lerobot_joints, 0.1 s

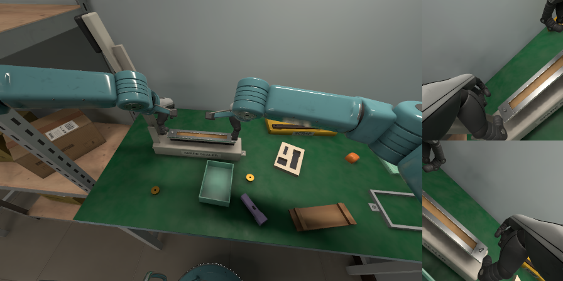R joints 90 23 -86 101 45 -86 82, 549 -53 127, 0 0 -100, 100 -5 0, 31, tips 16 15 107, 16 78 107, 6 43 74. L joints 110 41 -112 107 57 -60 76, 562 171 127, 0 0 -100, -100 5 0, 31, tips 16 -15 107, 16 -78 107, 6 -44 74. Torso joints 281. Base. Camera 156 4 514, 66 3 -75, 5 -100 0
{"right_j1.pos": 89.7, "right_j2.pos": 22.5, "right_j3.pos": -86.4, "right_j4.pos": 101.2, "right_j5.pos": 45.4, "right_j6.pos": -86.3, "right_j7.pos": 82.1, "right_grip.pos": 32, "right_thumb_x.pos": 16.1, "right_thumb_y.pos": 15.2, "right_thumb_z.pos": 107.2, "right_index_x.pos": 15.9, "right_index_y.pos": 78.1, "right_index_z.pos": 107.4, "right_middle_x.pos": 6.3, "right_middle_y.pos": 43.5, "right_middle_z.pos": 74.2, "left_j1.pos": 109.6, "left_j2.pos": 41.4, "left_j3.pos": -111.5, "left_j4.pos": 107.4, "left_j5.pos": 56.5, "left_j6.pos": -59.9, "left_j7.pos": 76.1, "left_grip.pos": 32, "left_thumb_x.pos": 15.8, "left_thumb_y.pos": -15.4, "left_thumb_z.pos": 107.1, "left_index_x.pos": 16.3, "left_index_y.pos": -78.3, "left_index_z.pos": 107.3, "left_middle_x.pos": 6.4, "left_middle_y.pos": -43.5, "left_middle_z.pos": 74.3, "t1.pos": 281.1, "forward.pos": 0.0, "left.pos": 0.0, "turn_left.pos": 0.0}

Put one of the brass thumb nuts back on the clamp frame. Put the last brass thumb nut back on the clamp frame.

{"right_j1.pos": 90.1, "right_j2.pos": 22.5, "right_j3.pos": -86.3, "right_j4.pos": 101.3, "right_j5.pos": 45.8, "right_j6.pos": -86.5, "right_j7.pos": 82.1, "right_grip.pos": 32, "right_thumb_x.pos": 15.2, "right_thumb_y.pos": 15.5, "right_thumb_z.pos": 106.9, "right_index_x.pos": 15.6, "right_index_y.pos": 78.1, "right_index_z.pos": 107.3, "right_middle_x.pos": 6.3, "right_middle_y.pos": 43.2, "right_middle_z.pos": 74.1, "left_j1.pos": 109.9, "left_j2.pos": 41.5, "left_j3.pos": -111.4, "left_j4.pos": 107.5, "left_j5.pos": 56.9, "left_j6.pos": -60.2, "left_j7.pos": 75.9, "left_grip.pos": 32, "left_thumb_x.pos": 15.8, "left_thumb_y.pos": -15.3, "left_thumb_z.pos": 107.1, "left_index_x.pos": 16.0, "left_index_y.pos": -78.8, "left_index_z.pos": 107.5, "left_middle_x.pos": 6.5, "left_middle_y.pos": -44.0, "left_middle_z.pos": 74.0, "t1.pos": 280.5, "forward.pos": 0.0, "left.pos": 0.0, "turn_left.pos": 0.0}
